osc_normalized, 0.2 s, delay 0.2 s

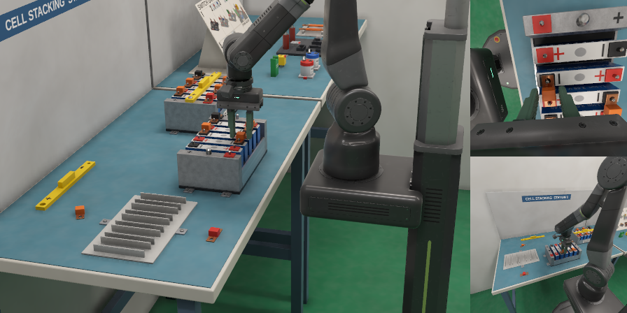R 342 47 119, 0 0 -100, 100 1 0, 34. Base. Camera -181 1769 845, 27 -87 -40, -96 -29 -3

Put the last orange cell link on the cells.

[0.110, 0.105, 0.110, 0.000, 0.000, 0.027, 0.22, 0.000, 0.000, 0.000]
